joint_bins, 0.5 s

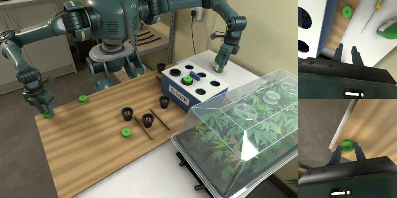R joints 118 115 -127 120 -106 86 -127, 252 -488 40, 1 0 -100, 69 73 0, 39. L joints 109 54 -112 81 -78 86 -138, 517 359 164, -2 1 -100, -28 96 2, 28. Torso joints 303. Base. Camera 1003 -400 681, -61 39 -68, 53 85 1

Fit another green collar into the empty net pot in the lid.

135 112 134 154 140 144 165 84 128 128 128 128 128 128 128 64 128 128 128 128
